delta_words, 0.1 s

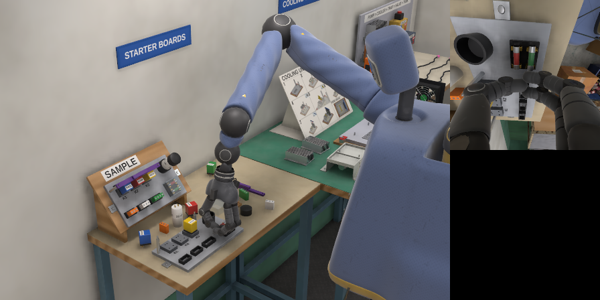R -37 1034 1501, -13 98 -16, 78 0 -62, 0, tips 0 -8 156, 15 5 158, -15 5 158. Camera 1069, -1 45 89, 100 1 0

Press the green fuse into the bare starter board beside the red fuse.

R near 1 tipaway 0t500497501i500502501m500502501
